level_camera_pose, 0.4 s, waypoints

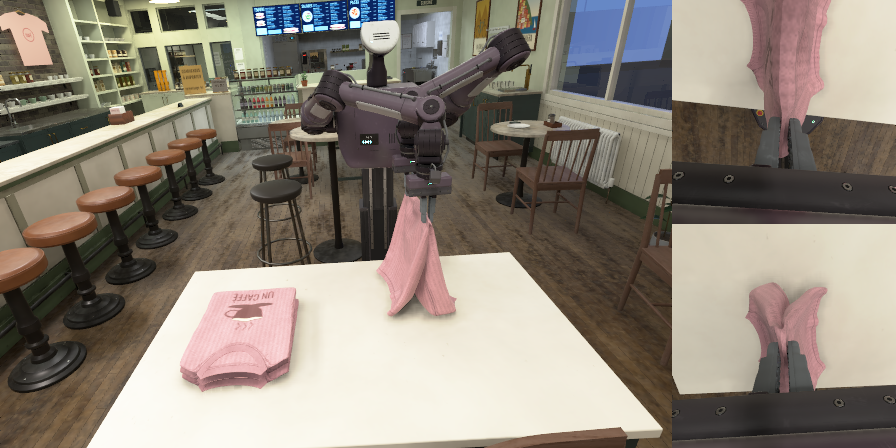R 221 438 956, 0 100 0, -100 0 -4, 8. L 212 437 1165, 0 100 0, -100 0 -4, 8. Base. Camera 752, -3 42 91, 100 7 0
R555609489500600500400500496008 L553609541500600500400500496008 B500500500

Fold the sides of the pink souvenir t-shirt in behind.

R555601489500600500400500496008 L553601541500600500400500496008 B499500500
